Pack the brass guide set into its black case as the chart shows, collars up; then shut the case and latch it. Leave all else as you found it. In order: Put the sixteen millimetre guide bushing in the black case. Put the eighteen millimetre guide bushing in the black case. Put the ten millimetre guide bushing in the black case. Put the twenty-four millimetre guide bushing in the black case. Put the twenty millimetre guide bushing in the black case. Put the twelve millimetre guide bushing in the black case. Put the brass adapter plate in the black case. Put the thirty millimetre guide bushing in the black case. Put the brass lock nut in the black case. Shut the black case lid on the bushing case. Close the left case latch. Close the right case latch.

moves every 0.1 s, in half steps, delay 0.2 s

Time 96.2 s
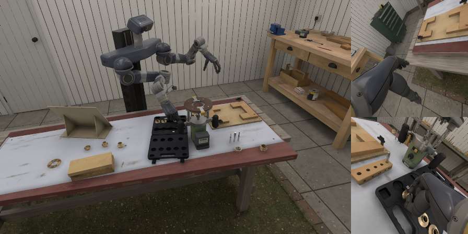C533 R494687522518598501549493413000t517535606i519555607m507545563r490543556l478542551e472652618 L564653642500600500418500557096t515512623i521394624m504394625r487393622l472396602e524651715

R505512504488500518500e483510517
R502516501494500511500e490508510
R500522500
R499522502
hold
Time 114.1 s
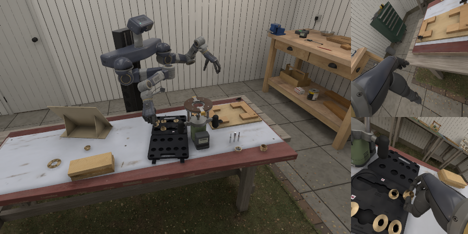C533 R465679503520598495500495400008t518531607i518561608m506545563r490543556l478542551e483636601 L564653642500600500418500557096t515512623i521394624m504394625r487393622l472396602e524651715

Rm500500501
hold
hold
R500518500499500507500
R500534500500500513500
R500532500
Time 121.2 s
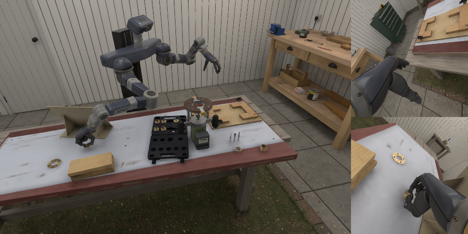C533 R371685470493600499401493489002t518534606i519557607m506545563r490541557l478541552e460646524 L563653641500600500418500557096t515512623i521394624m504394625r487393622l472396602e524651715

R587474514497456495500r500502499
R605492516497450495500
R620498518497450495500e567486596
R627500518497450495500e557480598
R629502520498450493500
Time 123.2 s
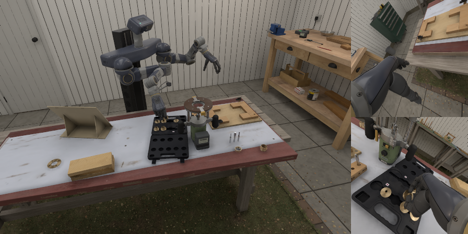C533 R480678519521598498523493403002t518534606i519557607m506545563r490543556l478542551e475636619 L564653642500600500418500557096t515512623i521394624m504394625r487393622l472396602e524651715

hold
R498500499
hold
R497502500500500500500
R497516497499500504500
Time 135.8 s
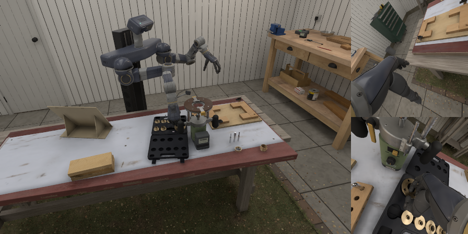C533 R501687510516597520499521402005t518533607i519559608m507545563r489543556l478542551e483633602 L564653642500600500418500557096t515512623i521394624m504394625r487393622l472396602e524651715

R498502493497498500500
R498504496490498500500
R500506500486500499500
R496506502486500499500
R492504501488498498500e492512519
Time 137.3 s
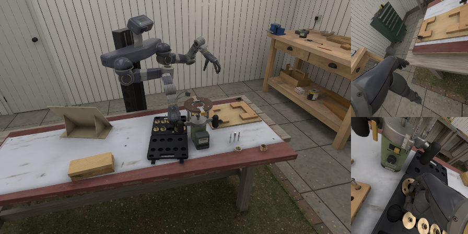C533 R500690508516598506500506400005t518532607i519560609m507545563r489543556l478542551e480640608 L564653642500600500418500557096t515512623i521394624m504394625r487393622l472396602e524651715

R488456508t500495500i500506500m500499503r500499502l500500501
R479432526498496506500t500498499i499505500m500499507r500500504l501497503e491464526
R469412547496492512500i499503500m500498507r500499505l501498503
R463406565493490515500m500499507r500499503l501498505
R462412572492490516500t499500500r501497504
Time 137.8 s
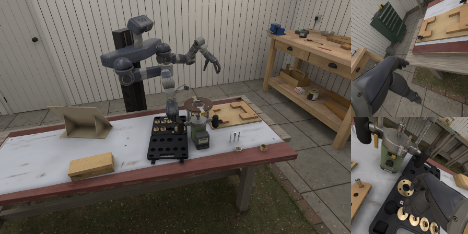C533 R496676514512599505503504400014t518527607i518567608m507544569r490542560l478540554e478633614 L564654642500600500418500557096t515512623i521394624m504394625r487393622l472396602e524651715

R468426564495490516500m500500503l501499504e463482555
R474442548497492513500r500499503e470482543
R484468526r500500502
R494490508500498503500l500500501
Rr500500502
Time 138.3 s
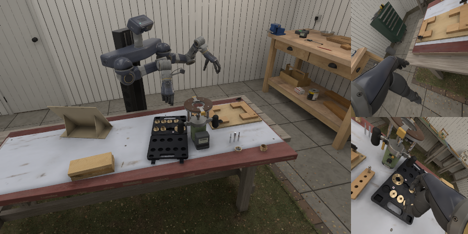C533 R489659528501600500510500401013t517527607i518567608m507543573r490540564l479539559e470629626 L564653642500600500418500557096t515512623i521394624m504394625r487393622l472396602e524651715

Rm500500501
hold
B500502499
B500505497
B501509494
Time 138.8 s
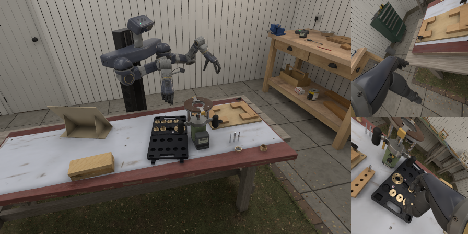C533 R489658528500600500511500401013t517527607i518567608m507543574r490540566l479539559e469629627 L564653642500600500418500557096t515512623i521394624m504394625r487393622l472396602e524651715

R499500502 B502513491
B502518488
B502521486
B502524484
B503527482
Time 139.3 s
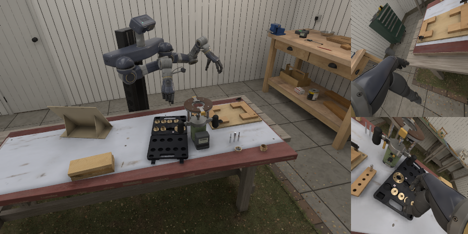C533 R490658531500600500507500400013t517527607i518567608m507543574r490540566l479539559e473629630 L568653642500600500420500560096t515512623i521394624m504394625r487393622l472396602e530651717

B503531480
B503534478
B504538475
B505541473
B505544471
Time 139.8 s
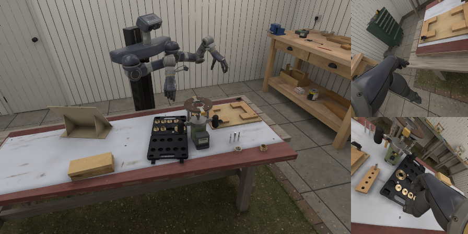C533 R493658539500600500500500400013t517527607i518567608m507543574r490540566l479539559e483629638 L579653644500600500425500566096t515512623i521394624m504394625r487393622l472396602e546651721

B505546469
B506549467
B506552466
B506555464
B507557462
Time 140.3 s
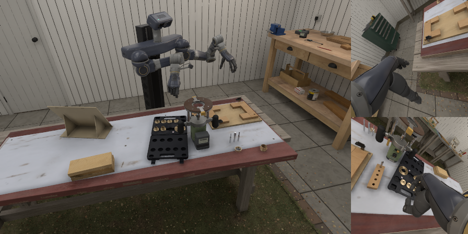C533 R499658550500600500488500401013t517527607i518567608m507543574r490540566l479539559e500629649 L597653644500600500433500574096t515512623i521394624m504394625r487393622l472396602e572651724

B507559461
B507560460
B508562459
B508564457
B508565456
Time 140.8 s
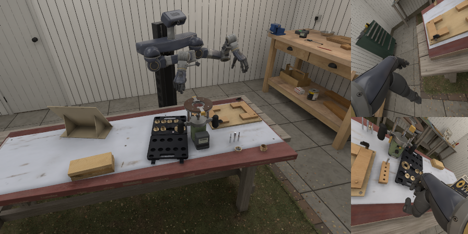C533 R508658564500600500474500404013t517527607i518567608m507543574r490540566l479539559e523629661 L619653642500600500444500583096t515512623i521394624m504394625r487393622l472396602e605651725

B508566456
B509567456
B509568455
B509568454
B508569454
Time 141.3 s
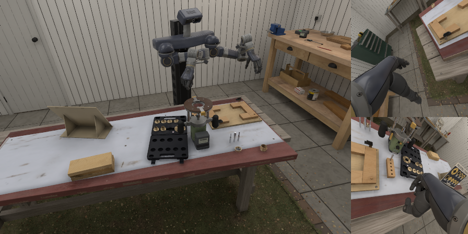C533 R520658577500600500458500409013t517527607i518567608m507543574r490540566l479539559e551629670 L643653636500600500459500591096t515512623i521394624m504394625r487393622l472396602e643651719

B508569455
B509569455
B509568455
B509568454
B508567455
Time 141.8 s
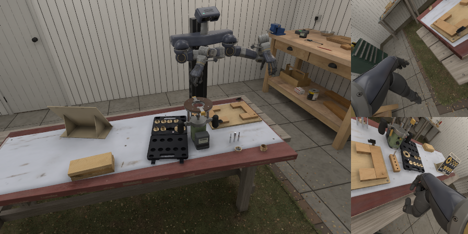C533 R536658588500600500443500418013t517527607i518567608m507543574r490540566l479539559e583629675 L667653625500600500475500597096t515512623i521394624m504394625r487393622l472396602e681651707

B508566456
B508565457
B508564458
B508562459
B508560460
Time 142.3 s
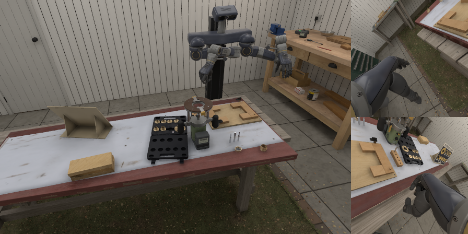C533 R554658597500600500429500430013t517527607i518567608m507543574r490540566l479539559e619629673 L689653609500600500494500600096t515512623i521394624m504394625r487393622l472396602e722651685

B507558461
B506556462
B506554464
B506552466
B506549468
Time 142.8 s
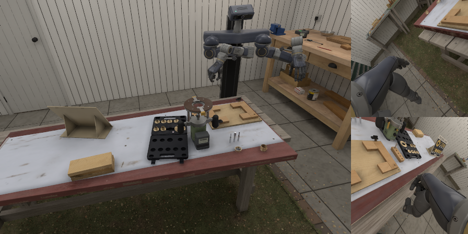C533 R569658601500600500419500441013t517527607i518567608m507543574r490540566l479539559e644629667 L704653593500600500508500600096t515512623i521394624m504394625r487393622l472396602e748651664

B505546469
B505543471
B504541473
B504537475
B504534478
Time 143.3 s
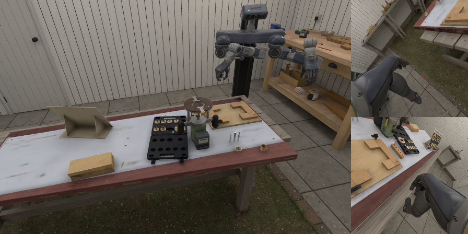C533 R580658603500600500414500450013t517527607i518567608m507543574r490540566l479539559e660629661 L714653581500600500519500598096t515512623i521394624m504394625r487393622l472396602e763651648

B504531480
B503527482
B502523484
B501520487
B501517489
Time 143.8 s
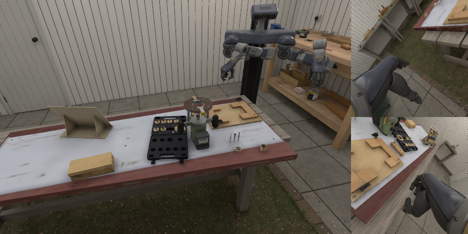C533 R589658603500600500410500457013t517527607i518567608m507543574r490540566l479539559e674629655 L721654571500600500527500596096t515512623i521394624m504394625r487393622l472396602e776651633

B501513492
B501508494
B501504497
B501503498
B503506495
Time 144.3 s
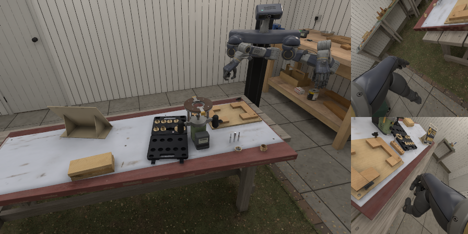C533 R592658603500600500408500460013t517527607i518567608m507543574r490540566l479539559e680629652 L723654566500600500530500595096t515512623i521394624m504394625r487393622l472396602e781651626

B507512488
B512519480
B516526474
B520533468
B524539461
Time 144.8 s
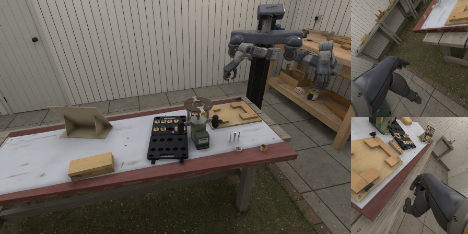C533 R593658602500600500407500464013t517527607i518567608m507543574r490540566l479539559e682629647 L722653559500600500534500594096t515512623i521394624m504394625r487393622l472396602e782651618

B528544456
B530548451
B533551448
B535554444
B537557442
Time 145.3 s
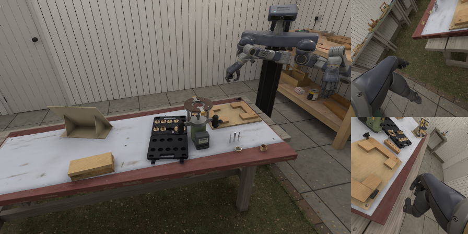C533 R596658595500600500402500480013t517527607i518567608m507543574r490540566l479539559e691629626 L716654531500600500549500587096t515512623i521394624m504394625r487393622l472396602e785651583

B538559440
B539559440
B539558440
B538557441
B536556443
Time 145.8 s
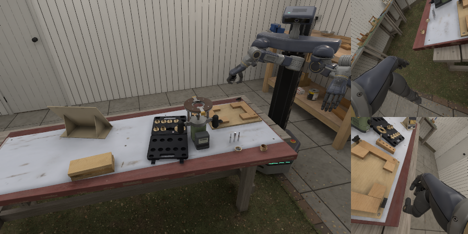C533 R597658584500600500400500502013t517527607i518567608m507543574r490540566l479539559e697629594 L701654496500600500567500574096t515512623i521394624m504394625r487393622l472396602e779651531

B534553446
B531550450
B529545454
B526540459
B522535464
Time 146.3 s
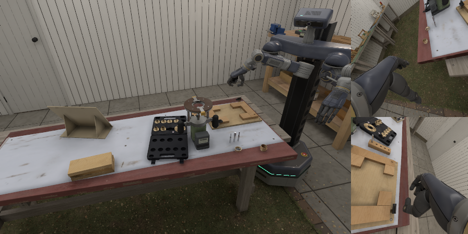C533 R596658574500600500403500524013t517527607i518567608m507543574r490540566l479539559e695629558 L678654465500600500582500558096t515512623i521394624m504394625r487393622l472396602e760651477

B517530470
B513523477
B510516485
B505508492
hold
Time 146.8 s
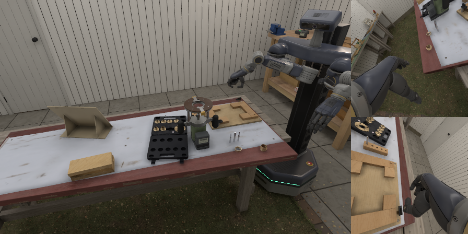C533 R595658569500600500406500533013t517527607i518567608m507543574r490540566l479539559e693629545 L665654453500600500587500549096t515512623i521394624m504394625r487393622l472396602e749651458

hold
hold
hold
hold
hold
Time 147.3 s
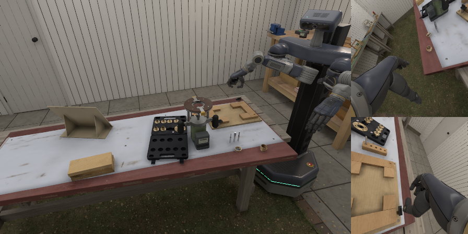C533 R595658569500600500406500534013t517527607i518567608m507543574r490540566l479539559e692629543 L664653452500600500587500549096t515512623i521394624m504394625r487393622l472396602e747651455

hold
hold
hold
R497498500499500502500
R490494497498500506500
R481488495497500510500e488512498
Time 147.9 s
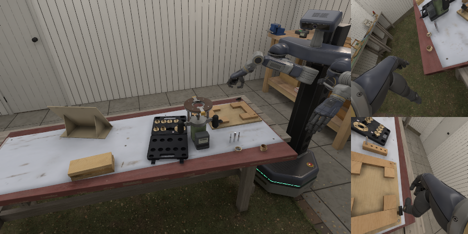C533 R595658569500600500406500534013t517527607i518567608m507543574r490540566l479539559e692629543 L664653452500600500587500549096t515512623i521394624m504394625r487393622l472396602e747651455

R471482492494498513500e484520495
R463476488493498518500e474524497
R457472486494498521500e473534496
R453468482493496525500e471538497
R446462477490496528500e464538499
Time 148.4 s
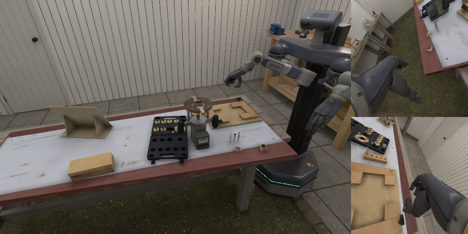C533 R588655566490599496406492533013t517527607i518567608m507543574r490540566l479539559e689633542 L664653452500600500587500549096t515512623i521394624m504394625r487393622l472396602e747651455

R443454472489494530500e464542499
R444454467490492531500e455550505
R445454463489488532500e455554507
R447452454488486531500e453552511
R452454448486484530500e453552513
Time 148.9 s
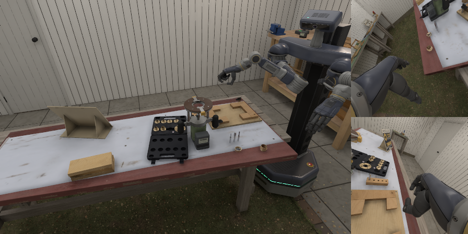C533 R573644558466593488409471530013t517527607i518567608m507543574r490540566l479539559e679644542 L664653452500600500587500549096t515512623i521394624m504394625r487393622l472396602e747651455

R460458442483480527500e452552518
R469464434481476523500e448552522
R478470425476474517500e449546525
R489476422472470509500e449538525
R503478417472468500500e447530527
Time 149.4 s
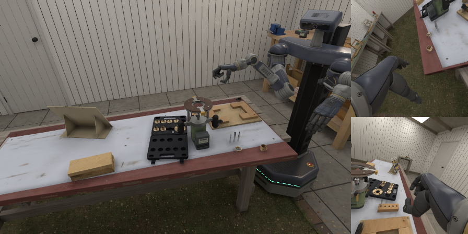C533 R560632542447579468415451521013t517527607i518567608m507543574r490540566l479539559e665657547 L664653452500600500587500549096t515512623i521394624m504394625r487393622l472396602e747651455

R515480415469464493500e447524527
R531478412469460485500e449514525
R546476411470456480500e448506522
R564472412476452478500e448500522
R579466415485448480500e445494523
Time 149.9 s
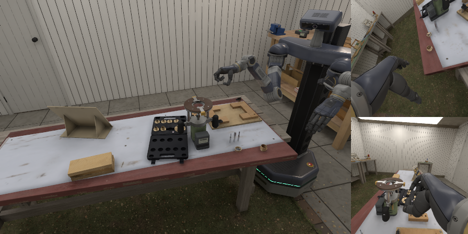C533 R562626517464567435410457506013t517527607i518567608m507543574r490540566l479539559e651665553 L664653452500600500587500549096t515512623i521394624m504394625r487393622l472396602e747651455

R594460414494446488500e444484521
R606464414504444498500e447478521
R610470419512446510500e450474521
R603478427516450521500e454470519
R593492434520454529500e459466516
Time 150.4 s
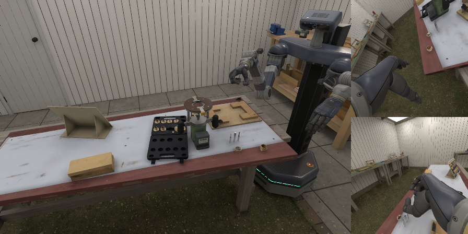C533 R589617489511564424414469461013t517527607i518567608m507543574r490540566l479539559e635661560 L664653452500600500587500549096t515512623i521394624m504394625r487393622l472396602e747651455

R584506442520458532500e462466515
R572520450522462530500e465466515
R558532460523468529500e466464516
R545540470524472525500e468462518
R532548477524474522500e470462517
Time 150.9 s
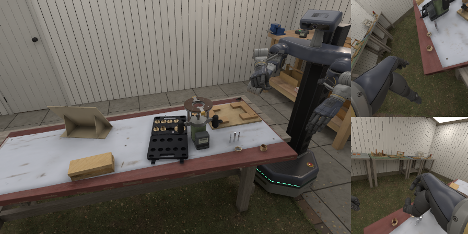C533 R610619474519580443442462428013t517527607i518567608m507543574r490540566l479539559e626654564 L664654452500600500587500549096t515512623i521394624m504394625r487393622l472396602e747651455

R518554484523478519500e472464518
R506556492523482516500e475466518
R496558499523486513500e478468518
R488556506521490512500e479470519
R480552509520494511500e482468516
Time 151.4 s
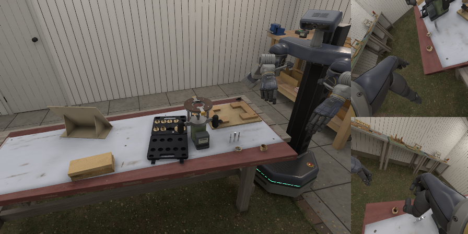C533 R617634469512594468467473410013t517527607i518567608m507543574r490540566l479539559e618644569 L664654452500600500587500549096t515512623i521394624m504394625r487393622l472396602e747651455

R474548513518494510500e485472516
R469544516518496507500e487474516
R468540518516498505500e490476512
R468534518513500506500e491478511
R469528519512500504500e493482512
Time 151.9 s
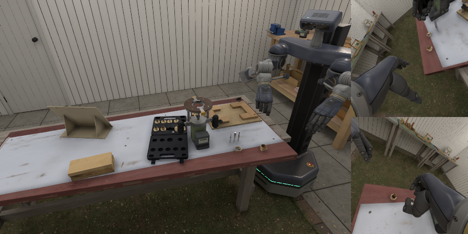C533 R610649472505599487475488404013t517527607i518567608m507543574r490540566l479539559e613636574 L664654452500600500587500549096t515512623i521394624m504394625r487393622l472396602e747651455

R471524520510502503500e494486508
R476520517507502504500e494486508
R479516514506502502500e495490506
R483508512504500501500e497492503
R490506510e499494502 Le498500499
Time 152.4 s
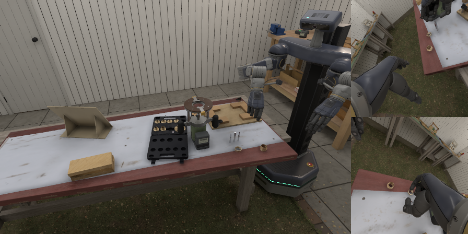C533 R602658476501600498474498403013t517527607i518567608m507543574r490540566l479539559e611632577 L664654452500600500587500549096t515512623i521394624m504394625r487393622l472396602e747651455

R495504506502500501500
hold
hold
hold
hold
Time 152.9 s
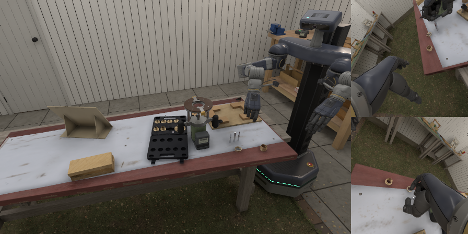C533 R599659478500600500474500403013t517527607i518567608m507543574r490540566l479539559e611630578 L664653452500600500587500549096t515512623i521394624m504394625r487393622l472396602e747651455

R511516483497498500500t500498500i499501500
R520538462497494500500t500492500i499507499
R529556446497492500500i499507500
R531562437496490502500t499495500
R531560440496490502500
R526554452496492502500
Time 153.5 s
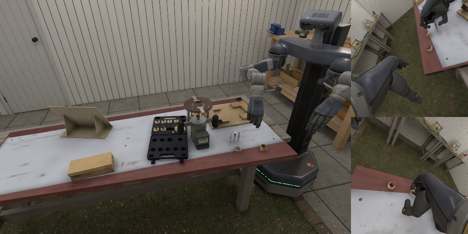C533 R603667470500600499478499403022t517521607i517572607m507543574r490540566l479539559e614634572 L664653452500600500587500549096t515512623i521394624m504394625r487393622l472396602e747651455

R518548468
R510540482497498500500 L500498503
R505522494
hold
hold
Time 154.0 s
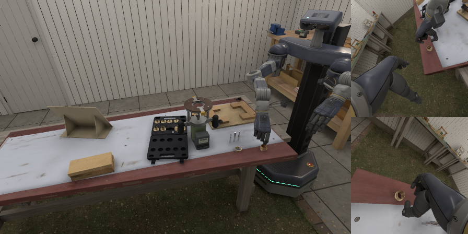C533 R608681458499600497484497401024t516520607i516574608m507543574r490540566l479539559e624640562 L664653452500600500587500549096t515512623i521394624m504394625r487393622l472396602e747651455

R500498503
hold
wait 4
R502496504
hold
hold
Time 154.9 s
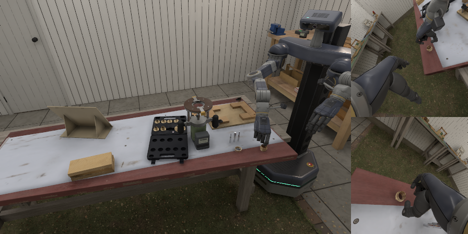C533 R608682458500600496484496401024t516520607i516574608m507543574r490540566l479539559e624640562 L664654452500600500587500549096t515512623i521394624m504394625r487393622l472396602e747651455

hold
R507518501
R511536499
R511540499e507514498
R506532499
R503526503
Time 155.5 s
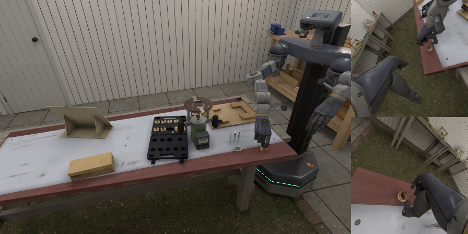C533 R610687457500600496484496401024t516520607i516574608m507543574r490540566l479539559e625643562 L664653452500600500587500549096t515512623i521394624m504394625r487393622l472396602e747651455

R502522504
hold
hold
hold
Lm500501500
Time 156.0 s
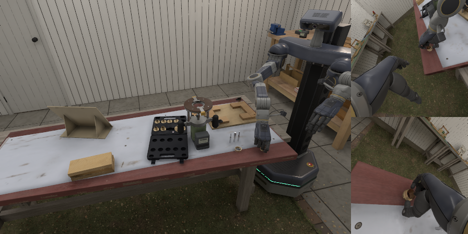C533 R610693457499600496484496401024t516520607i516574608m507543574r490540566l479539559e625645562 L664654452500600500587500549096t515512623i521394624m504394625r487393622l472396602e747651455

Li498500500m500515500r500508501l500501501
Li496500500m500547485r500538496l502520507
Li495500500m501555465r502563471l505552498
Lm502542453r502554450l507563471
Li498500500m502518464r502527451l505542452
Lr501505473l502513461
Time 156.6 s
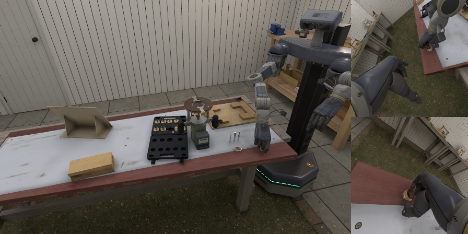C533 R610693457499600496484496401024t516520607i516574608m507543574r490540566l479539559e625645562 L664654452500600500587500549074t515512623i516395624m505451592r489455595l477448600e747651455

Ll500499482
Lr501500498l500499496
Rt501504500i501495500 Lr500500498l501500498
hold
Ri501495500
